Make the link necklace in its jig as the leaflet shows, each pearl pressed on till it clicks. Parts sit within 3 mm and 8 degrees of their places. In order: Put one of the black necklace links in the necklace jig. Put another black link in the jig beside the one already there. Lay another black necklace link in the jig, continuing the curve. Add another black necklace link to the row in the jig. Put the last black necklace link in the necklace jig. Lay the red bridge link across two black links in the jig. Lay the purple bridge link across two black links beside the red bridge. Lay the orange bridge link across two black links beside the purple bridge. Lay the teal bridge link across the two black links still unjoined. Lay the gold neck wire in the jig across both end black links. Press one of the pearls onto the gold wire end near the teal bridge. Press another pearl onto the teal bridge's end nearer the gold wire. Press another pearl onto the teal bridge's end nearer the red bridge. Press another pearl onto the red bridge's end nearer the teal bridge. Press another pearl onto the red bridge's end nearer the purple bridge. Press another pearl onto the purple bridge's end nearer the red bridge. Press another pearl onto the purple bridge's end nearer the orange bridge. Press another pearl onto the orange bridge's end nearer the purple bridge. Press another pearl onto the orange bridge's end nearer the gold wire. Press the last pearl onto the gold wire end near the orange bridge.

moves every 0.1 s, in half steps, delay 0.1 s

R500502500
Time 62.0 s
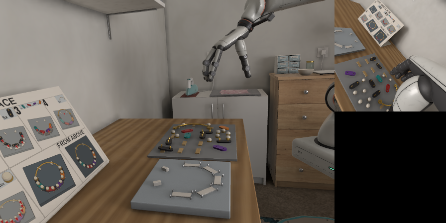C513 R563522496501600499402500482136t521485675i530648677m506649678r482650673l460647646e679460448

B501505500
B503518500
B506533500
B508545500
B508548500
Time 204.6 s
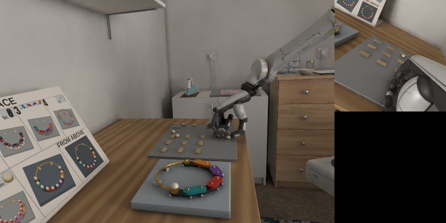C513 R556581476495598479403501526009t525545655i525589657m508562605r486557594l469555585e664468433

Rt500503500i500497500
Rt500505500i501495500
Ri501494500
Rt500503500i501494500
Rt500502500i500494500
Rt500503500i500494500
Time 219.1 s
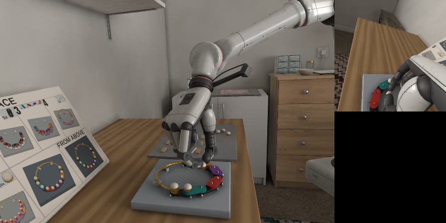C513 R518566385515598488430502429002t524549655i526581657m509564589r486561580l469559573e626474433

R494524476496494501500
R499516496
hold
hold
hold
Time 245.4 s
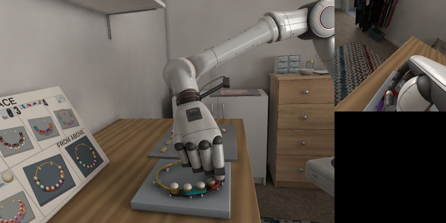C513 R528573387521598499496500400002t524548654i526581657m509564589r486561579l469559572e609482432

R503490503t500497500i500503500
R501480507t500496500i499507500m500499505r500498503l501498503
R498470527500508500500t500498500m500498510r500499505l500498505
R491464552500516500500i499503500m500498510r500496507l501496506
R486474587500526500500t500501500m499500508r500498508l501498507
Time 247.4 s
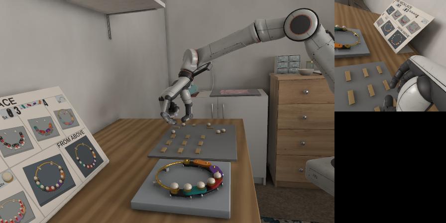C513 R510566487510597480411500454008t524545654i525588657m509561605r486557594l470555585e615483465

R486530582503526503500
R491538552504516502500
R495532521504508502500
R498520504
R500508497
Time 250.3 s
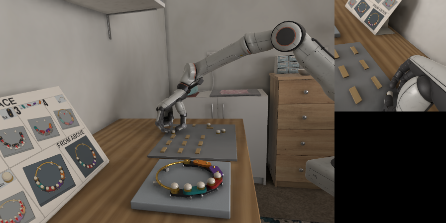C513 R504581505506598479403500474006t524546654i525587657m509561605r486557594l470555585e610490473

Rt500503500i501495500
Rt500502500i501495500
Rt500502500i501494500
Rt500500499i500497498m500501500r500500499
Rt501504497i501495496m500500497r500500496l500501497
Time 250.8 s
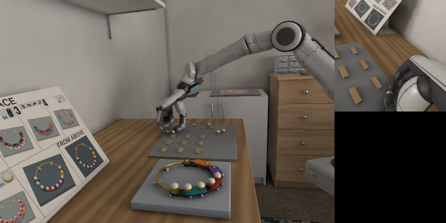C513 R504581505506598479403500474001t524549655i526582658m509561605r486557594l470555585e610490473

Rt501509495i501492494m500499495l501501496
Rm500500495r500500496l501501496
Rt501511496i502491496m500500495r500500496l501501496
Rm500500495r500500496
Rm500500496r500501496l501501497
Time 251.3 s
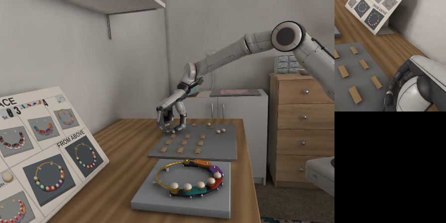C513 R504581505506598479403500474001t525549655i526581657m509561598r486557587l470557579e610490473

Ri501490495m500500496r500501496l500501497
Rm500500496r500501496l500501497
R501498499m500500496r499501496l500501497
R501490499
R503478497m500502498r499502498l500501498
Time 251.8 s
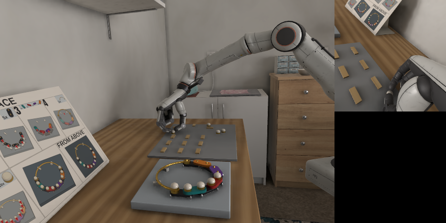C513 R504580505506598479403501474001t525550655i526582657m509561591r486559581l469559574e610490473

R505456487
R510438469500498500500
R517438433500494500500
R526454399500492500500
R531478378500490500500
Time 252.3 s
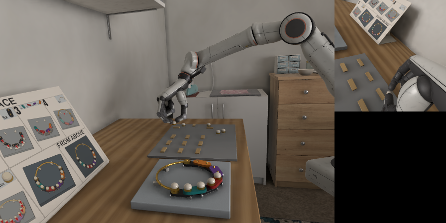C513 R506567495506598480404500472002t525550655i526582657m509563590r485560580l469559572e615485467

R533494368500488500500
R533500363499488499500
R535500364499490499500
R535500364499490499500
R535500361500488500500
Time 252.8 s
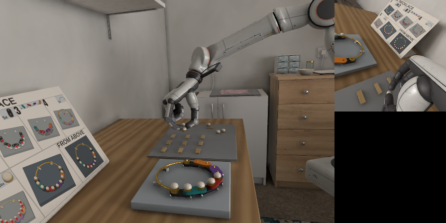C513 R515566459508598481407500463002t525550655i526582657m509563590r485560580l469559572e627474451

R533500365499488501500
R535500364497490500500
R535502364497490500500
R533500365497488500500
R535500364497488500500
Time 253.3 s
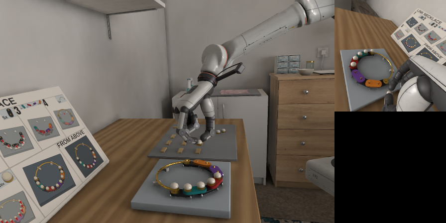C513 R523566422510598482412501453002t525550655i526582657m509563590r485560580l469559572e639470441

R533502371499490501500
R526512393499492501500
R518520426497494500500
R510522461
R503520486
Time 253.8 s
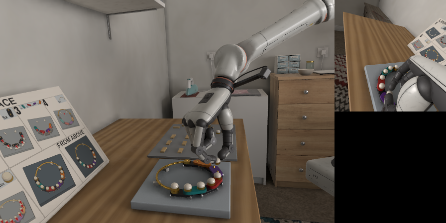C513 R530568394512598484416501446002t525550655i526582657m509563590r485560580l469559572e643469436

R500512500
hold
R500500503499500501500
hold
hold
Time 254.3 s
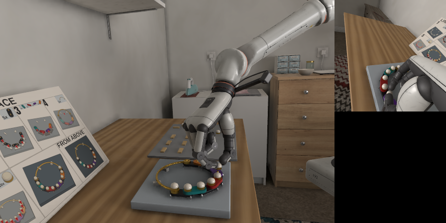C513 R530570394511598483416500446002t525550655i526582657m509563590r485560580l469559572e642469436

hold
hold
R501502501
R500502503
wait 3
R501506501
R501510504t500510494m500501499r500501499
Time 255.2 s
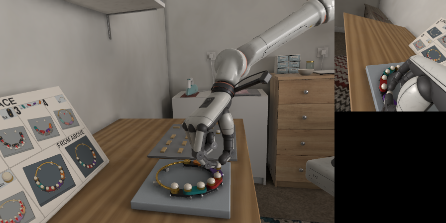C513 R530570394511598483416500446002t525550655i526582657m509563590r485560580l469559572e642469436

R501512504499500499500
R500510503
R501510501
R501510501
R503512500
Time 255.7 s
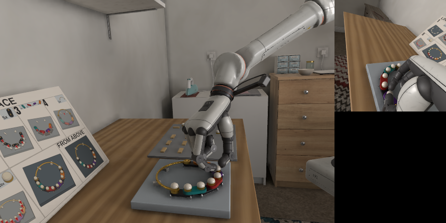C513 R530573394512598482416500446002t524550654i526581657m509564589r486561580l469559572e641469436

R503514500t501510496
R503520500
R501526501
R503526500501500499500
R503526500
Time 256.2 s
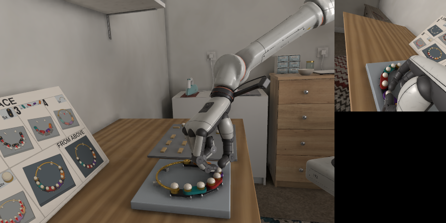C513 R529574395511598481415500447002t524550653i526581656m509564589r486561580l469559572e640469436

R503518500
R503510500
R503508500
hold
R503508500
hold
Rt501508498i501492497
R503504500t500502499i500497499
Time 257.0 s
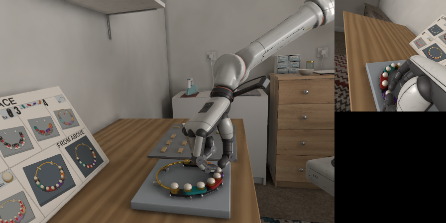C513 R529574395512598482415500447002t524550654i526581656m509564589r486561580l469559572e640469436

R503502500t500499500i500501500
R503502500t500498500i500502500
R503498500t500497500i500503500
R501488501t500497500i499504500m500500501r500500501l500500501
R501478507500502500500t500497500i499505500m500499507r500497504l500499502
R503468530500508500500m500499508r500497509l501497507
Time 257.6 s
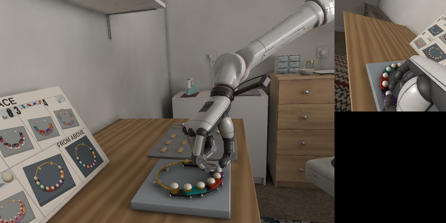C513 R530572394512598482415501447006t524547654i526584656m509564589r486561580l469559572e641469436

R505464558500516500500m500500508r500499506l501498504
R508474594500528500500i500501500m500500504r500500503l501498507
R511492621500536500500m500500503r500500503l501499506
R515500634500538500500m500500503
R519502638501538499500m500500503r500500503
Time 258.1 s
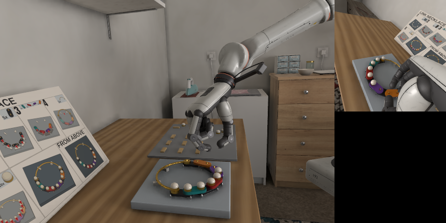C513 R531566413508598480406500465010t524545654i525588656m509563599r486558589l470556582e651468438

R523502645503540500500m500500503r500500503l500500501
R527504647504540499500m500500503
R533504641504540499500r500499502
R536504644504540499500m500499502
R543502643504540499500
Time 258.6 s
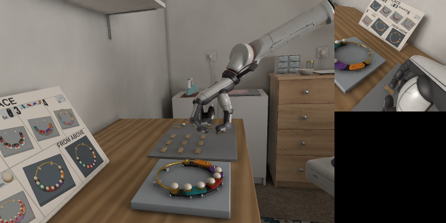C513 R537565451499597477400499501010t524545654i525589657m509563604r486558593l469556584e661468436

R546504638503540497500
R549510632503540497500
R548516622506536497500
R539530595506528497500
R527542562503520497500
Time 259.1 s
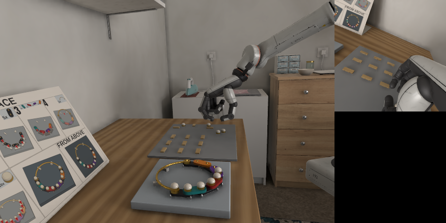C513 R549567487491597479407499537009t524545654i525588656m509562605r486557594l469556584e663468433

R513538529
R504526510
R500514500504500499500
hold
hold
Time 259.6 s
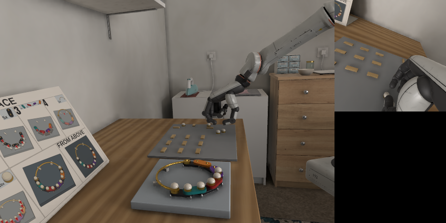C513 R553574495490598481411500545009t524545654i525588656m509562605r486557594l469556584e660468435

hold
hold
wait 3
R497510500
R493516501
R489520502499500499500
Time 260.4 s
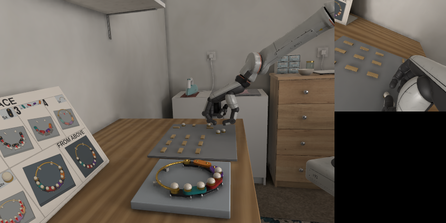C513 R553574495490598482411500545009t524545654i525588656m509562605r486557594l469556584e660468436

R489522502
R493524501
R497522500
R500516500
R501514499
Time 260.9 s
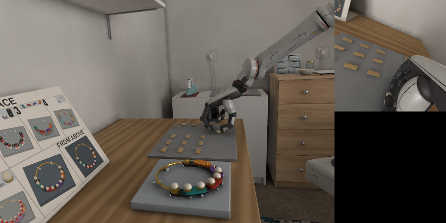C513 R551579496491598481411501545009t524545654i525588656m509562605r486557594l469556584e656468439

hold
hold
hold
R501502501t500505500i500495500
hold
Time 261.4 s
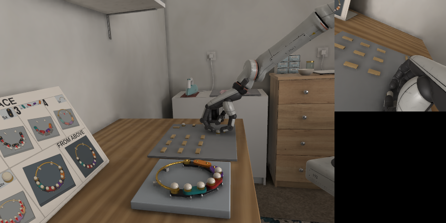C513 R551581495491598481411501545009t524545654i525588656m509562605r486557594l469556584e655468439

Ri500495500
Rt501502501i501495500
Rt501502501i501495500
Rt500503500i500495500
Rt500502498i500497498r500500499
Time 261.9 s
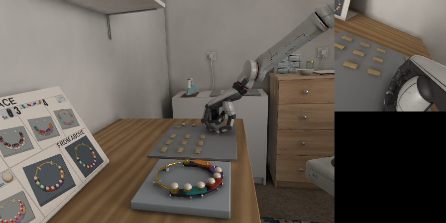C513 R551581496491598481411501545001t524549655i526582658m509562605r486557594l469556584e655468439

Rt501506496i501494496m500500496r500500496l501501496
Rt501509495i502491494r500500496
Rm500500495r500500496l501501496
Rt501511495i502490495m500500495r500500496l501501497
Rr500501496l501501497
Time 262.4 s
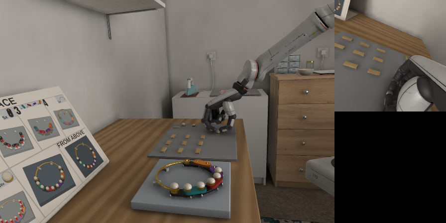C513 R551581496491598481411501545001t524549655i526581657m509562600r486557588l470557580e655468439

Rm500500496r500501496l500501497
Rm500500496r500501496l500501497
hold
R500498500m500500496r499501497l500501497
R500488500
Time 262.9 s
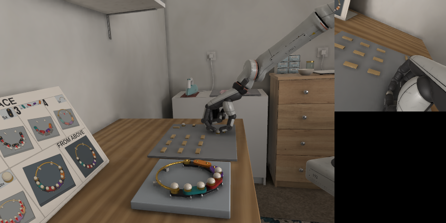C513 R551581496491598481411501545001t524549655i526581657m509562593r486558583l470559575e655468439

R499468493m500501497r500502498l500501498
R496446484500498500500
R487438460500492500500t502511495m500502498r500502498
R476446424500486500500
R466468393499480499500
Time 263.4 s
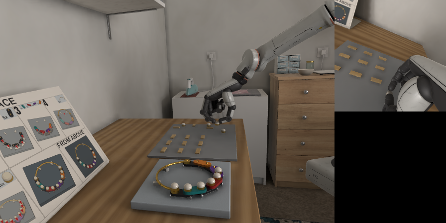C513 R549569489492598481409500542002t524549655i526581657m509564589r486560580l469560572e660468435

R461486375499476499500
R460498366499476501500
R464502364499476501500
R468502360497474503500
R470502362497476503500
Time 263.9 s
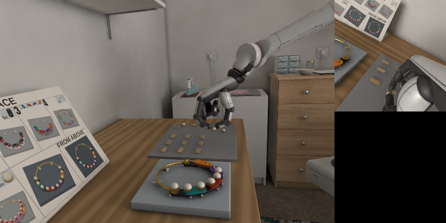C513 R539566455497598481402501522002t524549655i526581657m509564589r486561579l469560572e665468434

R472502362496476501500
R472502362496476501500
R475502362496476501500
R478502365496476501500
R482508383494478503500
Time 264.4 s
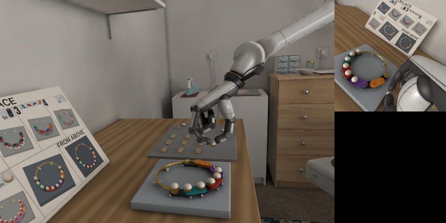C513 R531566419501598481400501499002t524549655i526581657m509564589r486561579l469560572e661468437

R488518410494484503500
R494524443496490501500
R498522474
R499516493
hold
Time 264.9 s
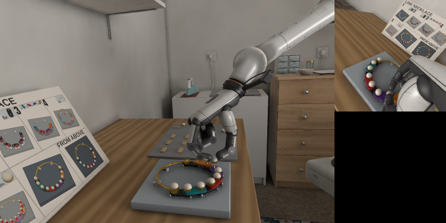C513 R529570401503598480401501489002t524549655i526581657m509564589r486561579l469560572e653468436

R500502503499500501500
R500502503
hold
R501504501
R501508504
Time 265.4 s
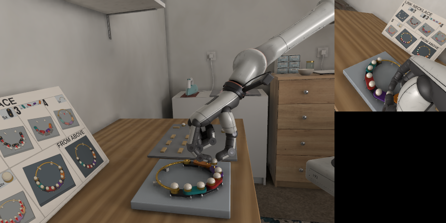C513 R528571401502598479401500489002t524549655i526581657m509564588r486561579l469560572e652468436

R500512506499500499500
R501512504
R500510503
R501508501
R501510501
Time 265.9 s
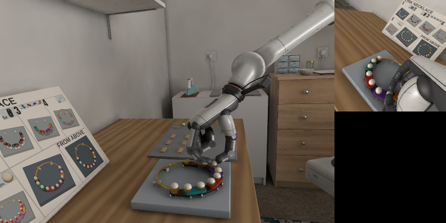C513 R528573402503598479401501489002t524549655i526581657m509564589r486561579l469560572e651468436

R501512501
R501516501
R501522501
R501524501
R501524501
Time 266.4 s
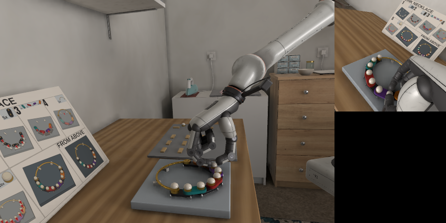C513 R528574402503598479401500489003t524548654i526581656m509564588r486561579l469560572e650468436

R503520500
R503512500
R503508500
hold
hold
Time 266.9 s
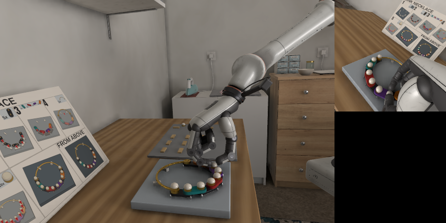C513 R528574402503598479401501489003t524549654i526581656m509564588r486561579l469560572e651468436

R500506500t501508497i501492496
R500502500t500503499i500497499
Rt500499500i500501500
R501500501t500498500i500502500
R501492501t500497500i500503500
R503480506t500496500i499506500m500499505r500499502l501498503
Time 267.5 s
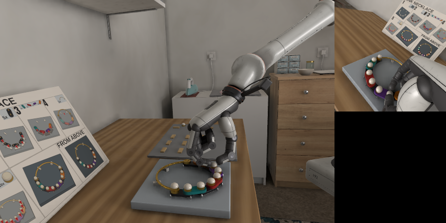C513 R529574402503598479401501489005t524547654i526582657m509564589r486561579l469560572e651468436

R502466526500504500500t500498500m500497510r500499505l500498504
R504460551500508500500m500497511r500496507l501497508
R507474584500514500500i500501500m499500509r500498509l500499505
R512492612501520499500m500500503r500500505l500500504
R517500629501522499500m500500503r500501505l500500502
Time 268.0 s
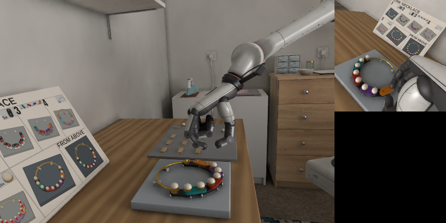C513 R530566416501598478400500497009t524545654i525588657m509561602r486557589l469557580e657467437

R521502637501522499500m500500503r500500503l501500502
R527504641503524500500l501500502
R534504646503524500500m500501502r500499502l501500502
R542504642503522500500l500499502
R549506640503524497500l500499501
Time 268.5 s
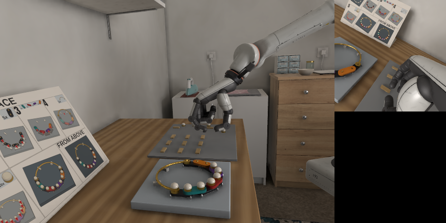C513 R537565453495597478402500518009t524545654i525588657m509562605r486557594l470557584e664468435

R556504636503524497500
R563504635504522499500
R566510627504522499500
R568518617504522496500
R555532585504516496500
